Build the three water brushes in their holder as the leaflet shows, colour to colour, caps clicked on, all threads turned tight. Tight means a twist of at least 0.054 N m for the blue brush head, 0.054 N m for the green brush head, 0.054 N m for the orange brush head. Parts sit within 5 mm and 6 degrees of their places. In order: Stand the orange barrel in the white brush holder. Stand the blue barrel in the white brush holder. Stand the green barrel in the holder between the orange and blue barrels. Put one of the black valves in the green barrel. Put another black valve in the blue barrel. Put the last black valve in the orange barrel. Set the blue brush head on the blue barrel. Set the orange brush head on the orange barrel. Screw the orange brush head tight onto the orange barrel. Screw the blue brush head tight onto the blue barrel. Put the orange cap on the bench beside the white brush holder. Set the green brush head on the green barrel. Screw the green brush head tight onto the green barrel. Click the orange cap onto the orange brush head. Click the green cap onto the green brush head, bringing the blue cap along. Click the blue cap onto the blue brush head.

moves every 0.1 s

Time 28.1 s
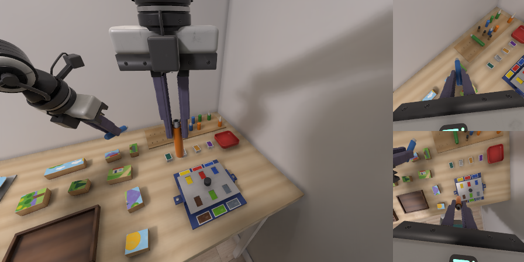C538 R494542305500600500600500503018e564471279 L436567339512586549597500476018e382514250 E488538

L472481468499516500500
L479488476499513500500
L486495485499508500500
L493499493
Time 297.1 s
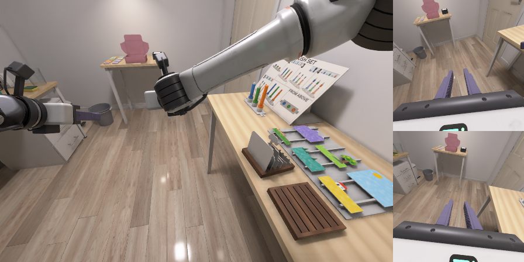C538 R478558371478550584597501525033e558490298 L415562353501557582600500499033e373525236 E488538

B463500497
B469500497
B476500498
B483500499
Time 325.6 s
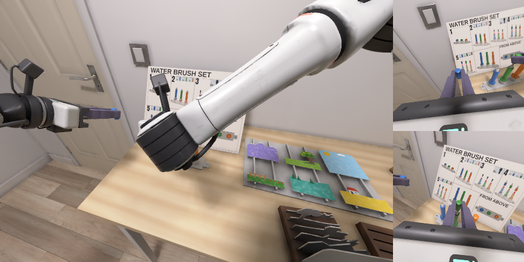C538 R488561342490550586599500511016e559491299 L437558352534550580592500461016e373522235 E488538

R500514500
R500513500
R500512500
R500511500
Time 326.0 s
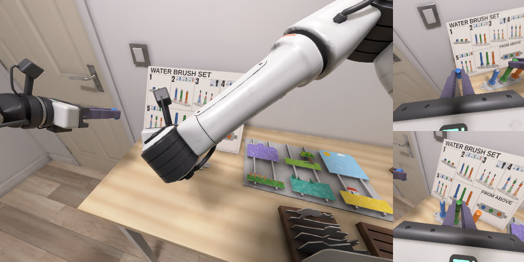C538 R488566342490550586599500511016e557494300 L437558352534550580592500461016e373522235 E488538

R500510501
R501512501
R501512501
hold
hold
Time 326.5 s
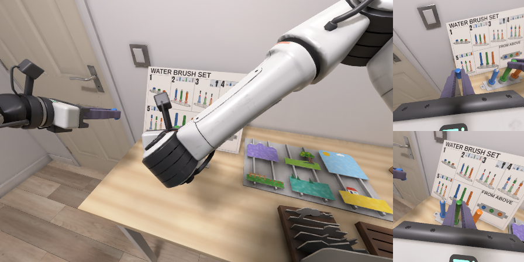C538 R488567342490548587599500511016e556495301 L437558352534550580592501461016e373522236 E488538

R500507501
R500503501497500500514e503497498
R501502502e503496498
hold
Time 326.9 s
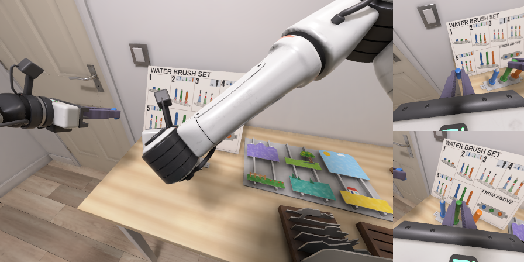C538 R488567342490550586599500511028e556494300 L437558352534550580592500461016e373522236 E488538

hold
R500499500 L501500500
R500495497 L505497499
R501491495 L512495497
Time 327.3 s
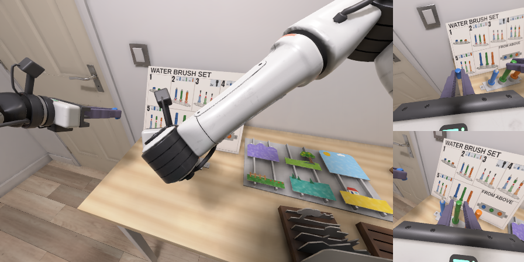C538 R488566341490550586599500511030e557494300 L439557352534550580592500461016e374521236 E488538

R501488493 L524493495
R501484491500500499530 L535492493
R503475486498500499500 L542494492
R506466482496500500500 L545495491500501500500e513492523
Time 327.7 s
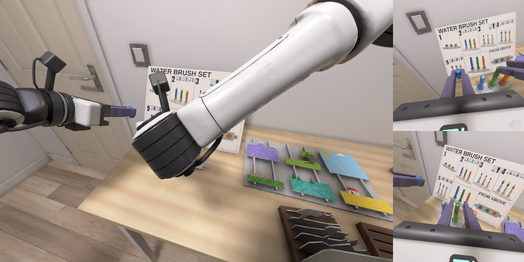C538 R489557336490552585599500511030e559490297 L454555349533550580592500461016e377519242 E488538

R514459480494500500500 L546497491e515490524
R523458481493500499500 L544498491e517491525
R535467490493500499500 L538501492e516495523
R545481499493500499500 L530505494e512499519
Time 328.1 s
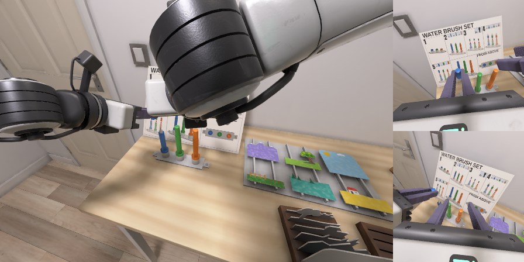C538 R501541330491560579599500512060e576483290 L472554345534550580592501460016e384515253 E488538

R548500508493501499500 L517509497
R544515513494501499500 L505511499
R529521512495501499500e530517499 L500511500
R514518507 L499507500
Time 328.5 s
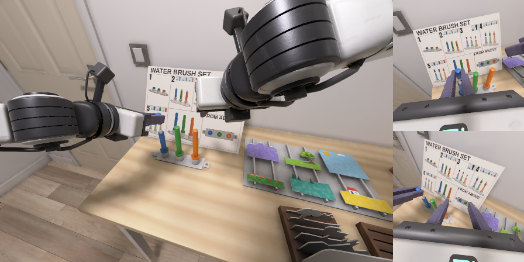C538 R517547335491567574599500511060e596490288 L475558345534550579592500460016e385518256 E488538

R505510502499500499500
R501504500499500500500 L499501500
hold
hold
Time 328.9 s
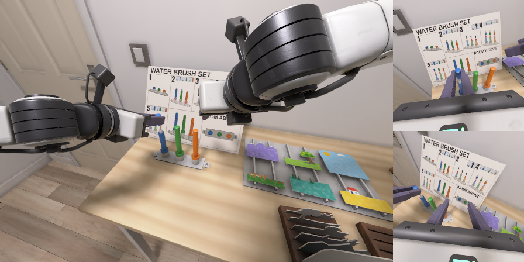C538 R518549335491567574599501511060e598491289 L475559345534550579592500460016e385518256 E488538

L500503501
L500506501
L500511500
L500514500
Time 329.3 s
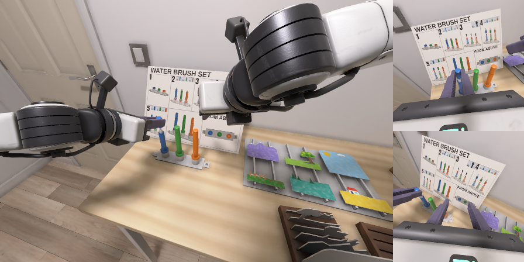C538 R518549335492567574599500511060e597491289 L475562345534550579592501460016e385520257 E488538

L500515500
L500514500
L500512500e499506501
L500511501e501503502
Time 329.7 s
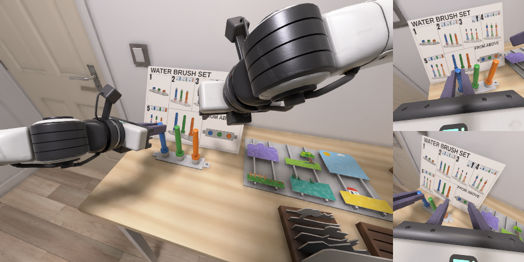C538 R518549335492567574599500511060e597491289 L475567345534549580592501460016e385524258 E488538

L500511501
L500514501
hold
hold
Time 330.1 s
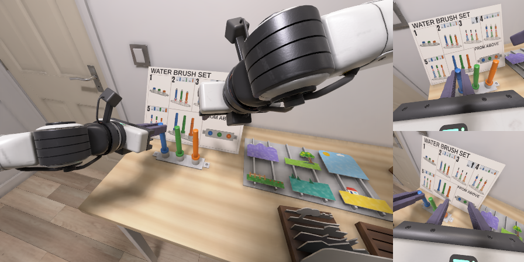C538 R518549335492567574599500511060e597491289 L475567346535547581592501460016e385525258 E488538

L500516501
L500517501
L500518501
L500519501
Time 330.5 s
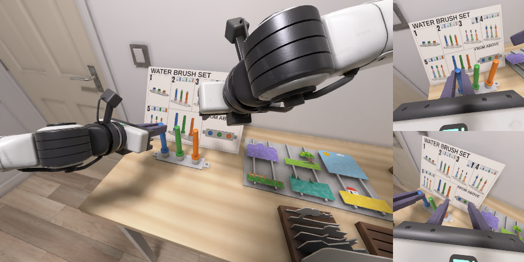C538 R518549335492567574599500511060e597491290 L475568346535547581592501460016e385526258 E488538

hold
hold
L499511501
L499504501496500500514
L500502501
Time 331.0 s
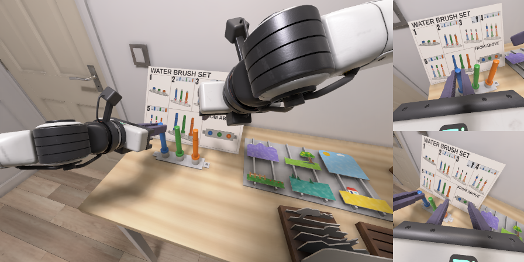C538 R518549335492567574599500511060e597491289 L475567346535549580592501460016e385525258 E488538

L500502500498500500500
hold
L501500501
hold
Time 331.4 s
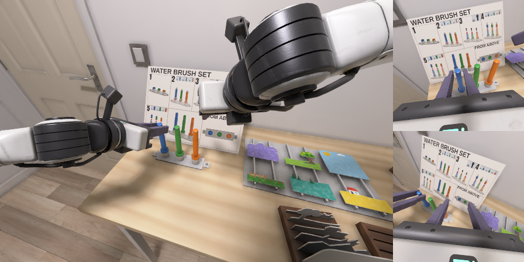C538 R518549335492567574599500511060e597491289 L475568345535550579592500460030e385524258 E488538

L500499500
L499496498
L498491495
L497487493e497489493
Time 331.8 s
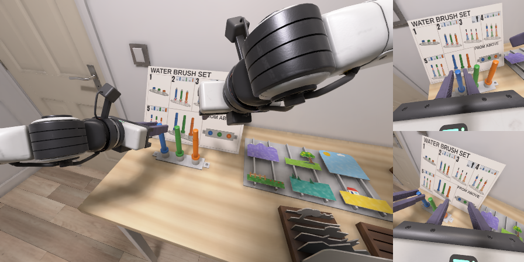C538 R518549335492567574599500511060e597491289 L475567345535550579592500460030e385523257 E488538

L496485491500500500530
L494483487
L491482481
L489482476
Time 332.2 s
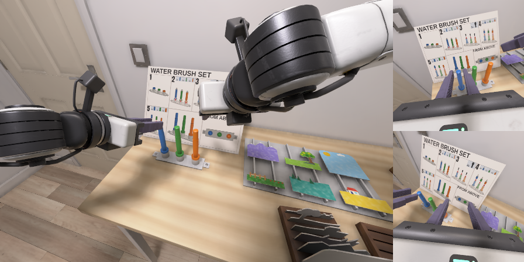C538 R518549335492567574599501511060e597491289 L472559339535550579592500460030e382519251 E488538

L489484474
L492491479
L495498487
L498502495
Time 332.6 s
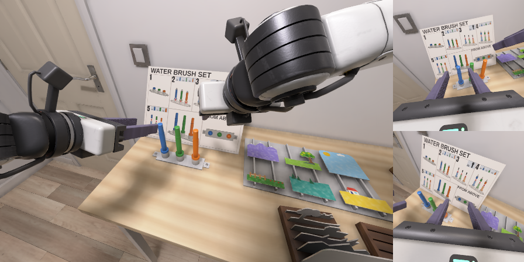C538 R518549335491567574599500511060e597491289 L468554330535550579592500460060e377518243 E488538

hold
L500501500
hold
hold
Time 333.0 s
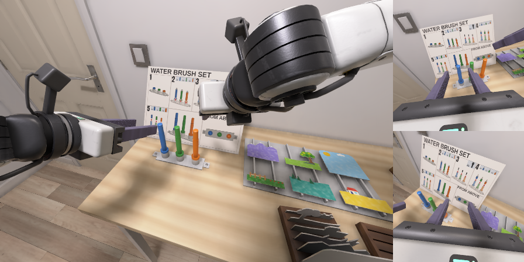C538 R518549335492567574599500511060e597491289 L468555329535550579592500460060e377518243 E488538

hold
hold
hold
hold
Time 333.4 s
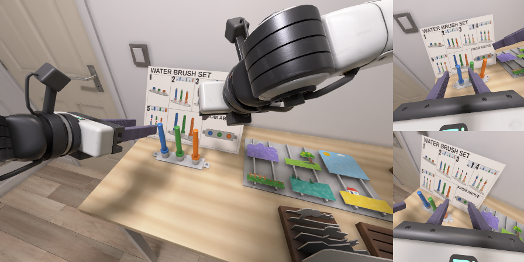C538 R518549335492567574599500511060e597491289 L468555329535550579592500460060e377518243 E488538

hold
hold
hold
hold
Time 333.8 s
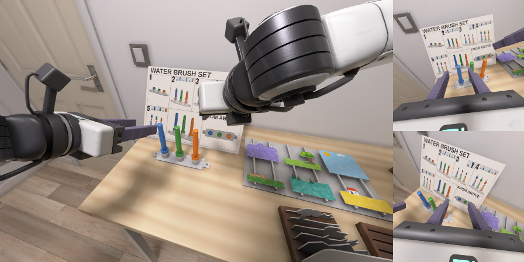C538 R518549335492567574599500511060e597491289 L468555329535550579592500460060e377518243 E488538

hold
hold
hold
hold
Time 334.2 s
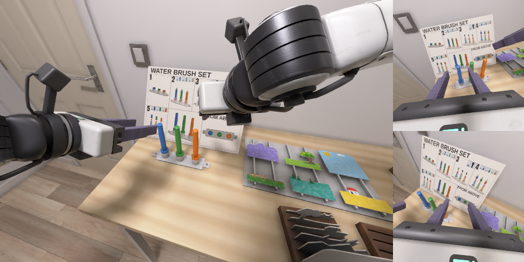C538 R518549335492567574599500511060e597491289 L468555329535550579592500460060e377518243 E488538

done
